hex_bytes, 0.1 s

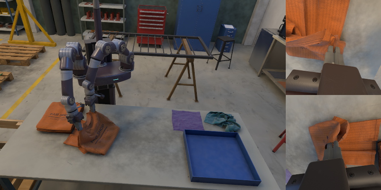R -373 942 897, 22 97 -12, -94 24 24, 2. L -330 948 1098, 4 100 -1, 26 0 96, 4. Base. Camera 1952, 3 58 81, 100 -5 0

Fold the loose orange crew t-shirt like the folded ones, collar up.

7F78A98837E07FD7FCF2388780189F7F38157FFEFC800800800
